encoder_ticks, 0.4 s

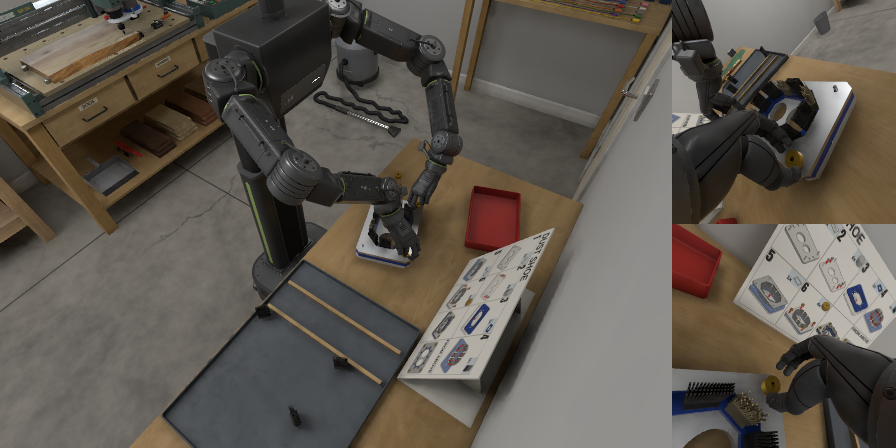R joints 79 23 -122 90 34 -61 114, 546 -105 917, 0 0 -100, 96 -26 0, 31, tips 12 18 104, 20 61 106, 5 61 105, -8 34 55, -18 33 50. L joints 64 33 -96 79 106 -46 -66, 482 79 915, 1 3 -100, 11 99 3, 27, tips 13 -20 104, 20 -60 105, 5 -59 105, -8 -34 55, -18 -33 50. Torso joints 885. Base. Camera 823 -736 1873, -41 48 -78, 80 59 -5
2943,2308,656,3067,2430,1351,3342,31,12,18,104,20,61,106,5,61,105,-8,34,55,-18,33,50,2771,2429,958,2946,3254,1530,1294,27,13,-20,104,20,-60,105,5,-59,105,-8,-34,55,-18,-33,50,885,0,0,2048

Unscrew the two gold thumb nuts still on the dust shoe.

2914,2293,668,3036,2431,1331,3360,21,12,23,104,20,55,106,5,56,105,-8,34,55,-17,33,49,2751,2406,971,2898,3282,1501,1217,20,13,-23,105,20,-55,105,5,-54,105,-8,-34,55,-18,-33,50,885,0,0,2048
